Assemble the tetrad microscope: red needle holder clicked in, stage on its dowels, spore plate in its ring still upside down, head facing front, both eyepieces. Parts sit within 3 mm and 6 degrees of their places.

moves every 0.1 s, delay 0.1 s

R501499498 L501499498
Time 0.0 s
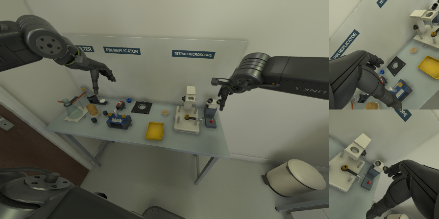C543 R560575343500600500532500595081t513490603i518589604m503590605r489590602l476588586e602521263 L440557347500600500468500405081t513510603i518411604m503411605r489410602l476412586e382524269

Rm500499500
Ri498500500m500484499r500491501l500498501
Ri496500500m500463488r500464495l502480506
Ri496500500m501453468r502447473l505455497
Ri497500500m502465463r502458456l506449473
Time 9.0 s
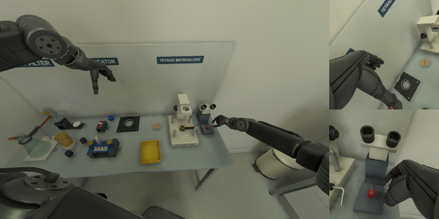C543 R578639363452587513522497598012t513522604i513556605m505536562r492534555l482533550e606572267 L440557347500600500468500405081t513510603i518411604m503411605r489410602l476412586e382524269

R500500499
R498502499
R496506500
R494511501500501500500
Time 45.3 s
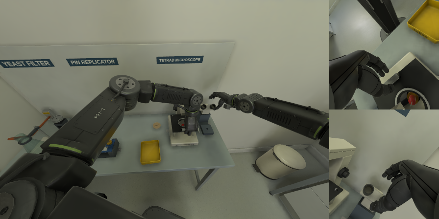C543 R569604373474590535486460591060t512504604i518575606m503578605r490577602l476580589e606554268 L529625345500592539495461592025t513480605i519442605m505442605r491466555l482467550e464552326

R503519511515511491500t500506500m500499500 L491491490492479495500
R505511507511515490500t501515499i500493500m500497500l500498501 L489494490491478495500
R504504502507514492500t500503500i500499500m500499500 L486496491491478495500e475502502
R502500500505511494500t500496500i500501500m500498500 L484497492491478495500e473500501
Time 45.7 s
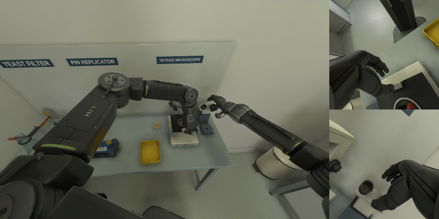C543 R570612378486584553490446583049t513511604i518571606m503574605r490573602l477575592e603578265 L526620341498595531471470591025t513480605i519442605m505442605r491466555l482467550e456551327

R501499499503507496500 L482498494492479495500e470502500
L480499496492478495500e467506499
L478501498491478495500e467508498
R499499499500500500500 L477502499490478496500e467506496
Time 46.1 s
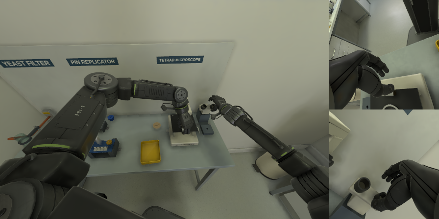C543 R571612379497582557495443582051t512508604i518571606m503572605r490573602l477574592e601586264 L521619339497598521447481583025t513480605i519442605m505442605r491466555l482467550e445551327

R499499499 L476504501490479496500
L475505503491479496500
L475505506491479497500
L475506508490479497500
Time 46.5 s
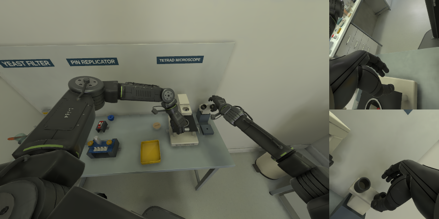C543 R571612379497582557495443582052t512507604i518571606m503572605r490573602l477574592e601586264 L513621339498600508426493567025t513480605i519442605m505442605r491466555l482467550e433554325

L476506511490479497500
L477507514490479497500
L478507517490478498500e481508492
L479508519490479498500e485507493
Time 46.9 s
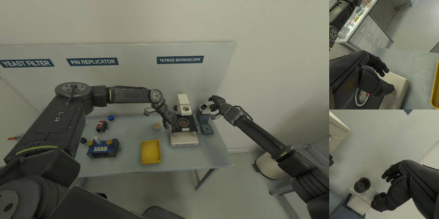C543 R571612379497582557495443582052t512507604i518571606m503572605r490573602l477574592e601586264 L505623342501600496411503546025t513480605i519442605m505442605r491466555l482467550e424557322

L480509520490479498500e488508494
L481509520490479497500e490510495
L483509521490479497500
L483509521490479498500
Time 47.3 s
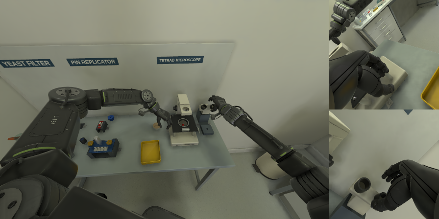C543 R571612379497582557495443582052t512507604i518571606m503572605r490573602l477574592e601586264 L498627349507599484403510521025t513480605i519442605m505442605r491466555l482467550e419560320

L485510521490479498500
L486511520490478498500
L487511519490478497500
L488511517490479497500e497518496
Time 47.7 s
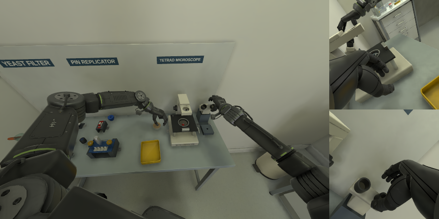C543 R571612379497582557495443582052t512507604i518571606m503572605r490573602l477574592e601586264 L493630357515596474401514494025t513480605i519442605m505442605r491466555l482467550e416564318

L489511516491479497500e496518494
L490512514491479497500e496518494
L490512514491478497500e496517494
L490512513490478497500e496517493
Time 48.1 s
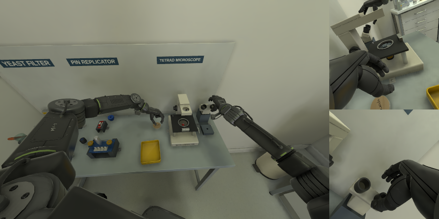C543 R571612379497582557495443582052t512507604i518571606m503572605r490573602l477574592e601586264 L489634363526591468407515467025t513480605i519442605m505442605r491466555l482467550e414570316

L490512512490478497500e496517493
L490512512491479497500e496514493
L489512512491479497500e496515492
L489512511491478497500
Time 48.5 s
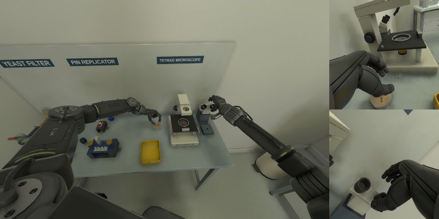C543 R571612379497582557495443582052t512507604i518571606m503572605r490573602l477574592e601586264 L486638368538586465419512442025t513480605i519442605m505442605r491466555l482467550e412575314

L488512512491478497500
L487512512492478496500e497513494
L485511514492479496500e497512492
L483510514493480496500e497513492
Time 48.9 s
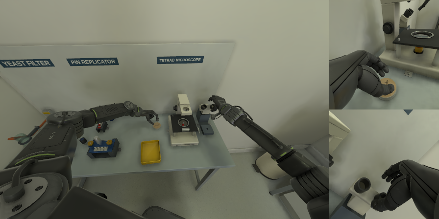C543 R571612379497582557495443582052t512507604i518571606m503572605r490573602l477574592e601586264 L482643372550580468437508422025t513480605i519442605m505442605r491466555l482467550e411579311

L485508512494483497500e499510495
L489505508496488498500e500508496
L494502504
hold
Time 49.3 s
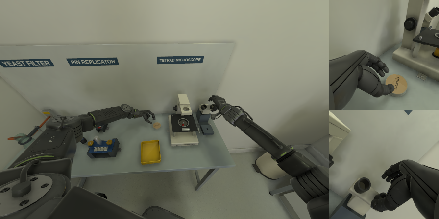C543 R571612379497582557495443582052t512507604i518571606m503572605r490573602l477574592e601586264 L477646377559576473455503411025t513480605i519442605m505442605r491466555l482467550e409582309

L500500499500499500500
hold
hold
hold
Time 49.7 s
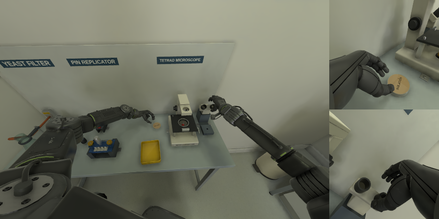C543 R571612379497582557495443582052t512507604i518571606m503572605r490573602l477574592e601586264 L476646378560575474458503409025t513480605i519442605m505442605r491466555l482467550e409583308

hold
R501499499 L501499499
R502499499 L502498499
hold
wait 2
